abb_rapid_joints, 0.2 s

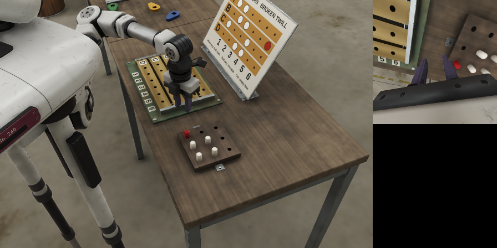R joints -33 100 77 132 74 93 87, 520 -196 950, 0 0 -100, -15 -99 0, 33. Torso joints 594. Base. Camera -183 -671 1722, 58 39 -71, 51 -86 -5
MoveAbsJ [-32.9,100.4,76.8,132.4,73.6,92.7,87.3], vmax, fine, tool0;
g_MoveTo 33.0;
Set_torso [594.4];
Set_base [0.0,0.0,0.0];

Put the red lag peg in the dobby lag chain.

MoveAbsJ [-26.7,101.5,77.6,134.7,73.1,90.4,79.1], vmax, fine, tool0;
Set_base [-0.2,-0.2,0.0];
